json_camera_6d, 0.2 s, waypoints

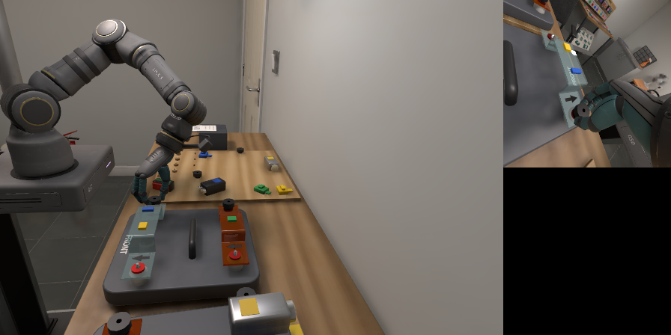R -218 70 675, -4 92 40, -73 24 -64, 20, tips 12 23 104, 20 57 105, 5 56 105. Base. Camera 424, 5 -91 -40
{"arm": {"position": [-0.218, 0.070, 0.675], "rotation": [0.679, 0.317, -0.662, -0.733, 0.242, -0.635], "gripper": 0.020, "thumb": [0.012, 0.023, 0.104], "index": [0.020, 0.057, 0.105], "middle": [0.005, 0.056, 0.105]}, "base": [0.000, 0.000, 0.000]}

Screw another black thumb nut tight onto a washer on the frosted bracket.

{"arm": {"position": [-0.217, 0.071, 0.676], "rotation": [0.178, 0.403, -0.898, -0.983, 0.030, -0.182], "gripper": 0.005, "thumb": [0.014, 0.034, 0.101], "index": [0.019, 0.051, 0.103], "middle": [0.005, 0.052, 0.104]}, "base": [0.000, 0.000, 0.000]}
